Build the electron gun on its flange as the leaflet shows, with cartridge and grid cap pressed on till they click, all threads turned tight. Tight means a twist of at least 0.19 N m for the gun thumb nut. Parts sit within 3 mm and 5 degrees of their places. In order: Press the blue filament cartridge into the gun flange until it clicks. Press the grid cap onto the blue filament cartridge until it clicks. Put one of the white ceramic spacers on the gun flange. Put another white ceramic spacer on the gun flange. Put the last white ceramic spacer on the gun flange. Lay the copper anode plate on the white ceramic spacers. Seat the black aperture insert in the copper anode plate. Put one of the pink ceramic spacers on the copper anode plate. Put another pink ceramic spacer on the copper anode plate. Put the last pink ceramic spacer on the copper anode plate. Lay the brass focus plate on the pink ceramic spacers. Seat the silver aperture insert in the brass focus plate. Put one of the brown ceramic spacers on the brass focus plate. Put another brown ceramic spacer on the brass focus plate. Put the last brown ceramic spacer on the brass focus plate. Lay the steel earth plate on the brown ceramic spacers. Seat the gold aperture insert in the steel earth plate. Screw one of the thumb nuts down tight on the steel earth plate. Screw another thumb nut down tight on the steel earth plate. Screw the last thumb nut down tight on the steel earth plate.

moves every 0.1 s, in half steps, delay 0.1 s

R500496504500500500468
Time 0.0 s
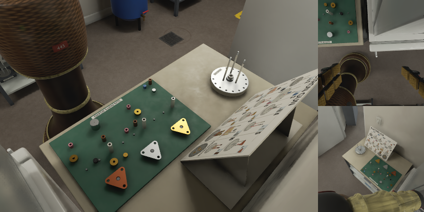C551 R394591337500600500427500432132e385453415

R509498515
R525500532500498500500
R543502556500494500500
R561504573500488500500
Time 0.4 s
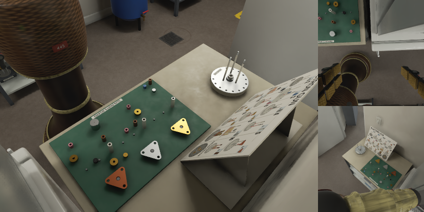C551 R398592341500600500428500431128e386452417

R572506582500484500500
R575506578500482498500
R579506571502482498500
R582508567502480498500
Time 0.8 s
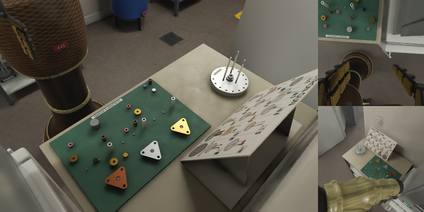C551 R413594358500600499436499423100e390449426

R586508565502480500500
R588508560502480498500
R591508556502480498500
R593508554502480498500
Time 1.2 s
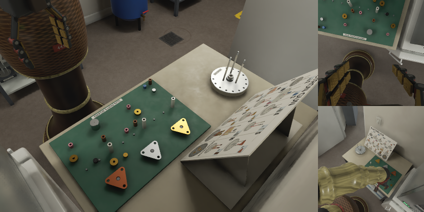C551 R435596372499600499450499413100e399449432

R593508550502480498500
R595510548502480498500
R596510544502482496500
R596510542502482496500
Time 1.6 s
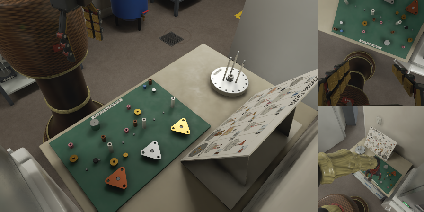C551 R456599383499600499463499407100e409451433

R588508536502484498500
R575506529502488498500
R556502521
R537500513
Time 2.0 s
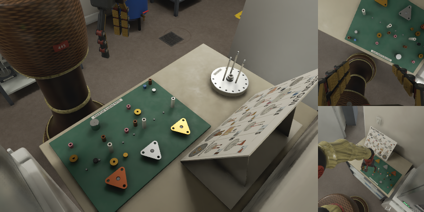C551 R473601390499600500471499404100e418454434

R519498506
hold
hold
hold
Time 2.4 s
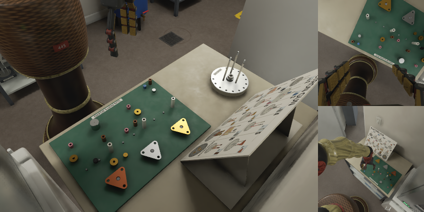C551 R476601391500600500471500404100e419455434

R498498500
hold
hold
R496494500
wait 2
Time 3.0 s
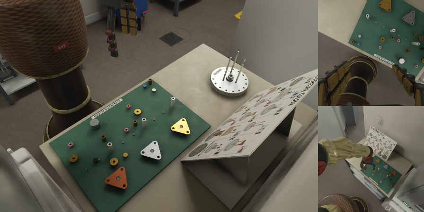C551 R476601391500600500471500404100e419455434

hold
hold
B503500500
B510500500
